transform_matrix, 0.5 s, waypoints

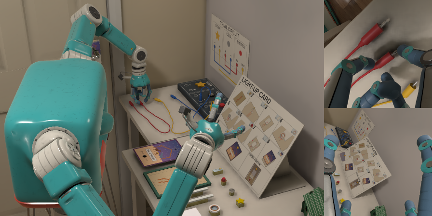R 437 -194 432, 32 94 -11, 94 -33 -12, 126, tips 0 -73 123, 72 0 123, 0 72 123, -72 0 123. L 224 673 24, 6 -11 -99, -44 89 -12, 12, tips 0 43 123, 15 0 124, 0 17 79, -15 0 123. Base. Camera 290 -1390 1159, 1 87 -50, 100 -2 -2
right matrix: 0.149 0.936 0.320 0.437 0.068 -0.333 0.941 -0.194 0.986 -0.119 -0.113 0.432; gripper: 0.126; thumb: 0.000 -0.073 0.123; index: 0.072 0.000 0.123; middle: 0.000 0.072 0.123; ring: -0.072 0.000 0.123
left matrix: -0.898 -0.436 0.058 0.224 -0.439 0.892 -0.108 0.673 -0.005 -0.122 -0.992 0.024; gripper: 0.012; thumb: 0.000 0.043 0.123; index: 0.015 0.000 0.124; middle: 0.000 0.017 0.079; ring: -0.015 0.000 0.123
base: 0.000 0.000 0.000

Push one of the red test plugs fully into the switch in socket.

right matrix: 0.150 0.936 0.320 0.437 0.068 -0.333 0.941 -0.195 0.986 -0.119 -0.114 0.432
left matrix: -0.898 -0.438 0.027 0.226 -0.439 0.897 -0.045 0.669 -0.004 -0.052 -0.999 0.018; gripper: 0.013; index: 0.016 0.000 0.124; middle: 0.000 0.017 0.080; ring: -0.016 0.000 0.123
base: 0.000 0.000 0.001
